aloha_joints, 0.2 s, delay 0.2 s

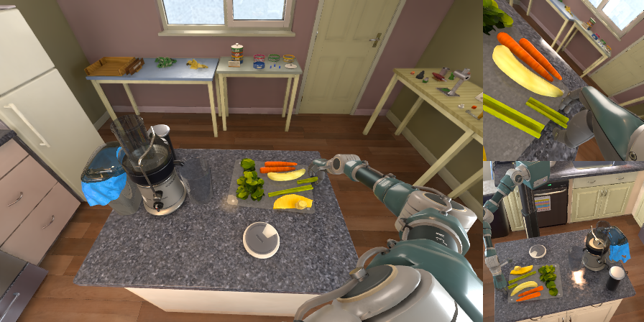R joints 13 66 -28 56 82 -30 -8, 478 -618 26, -1 1 -100, 95 -31 -1, 38, tips 15 20 124, 24 73 125, 6 73 125, -10 40 66, -21 39 60. Torso joints 914. Base. Head -28 45. Camera 124 -46 724, 62 -33 -71, -47 -88 0
[0.228, 1.144, -0.491, 0.984, 1.425, -0.517, -0.131, 0.40, 0.015, 0.020, 0.124, 0.024, 0.073, 0.125, 0.006, 0.073, 0.125, -0.010, 0.040, 0.066, -0.021, 0.039, 0.060, 0.914, 0.000, 0.000, 0.000, -0.493, 0.784]

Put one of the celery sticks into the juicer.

[0.232, 1.126, -0.492, 0.964, 1.423, -0.509, -0.145, 0.39, 0.015, 0.021, 0.124, 0.024, 0.073, 0.125, 0.006, 0.073, 0.125, -0.010, 0.040, 0.065, -0.021, 0.039, 0.060, 0.914, 0.000, 0.000, 0.000, -0.494, 0.784]
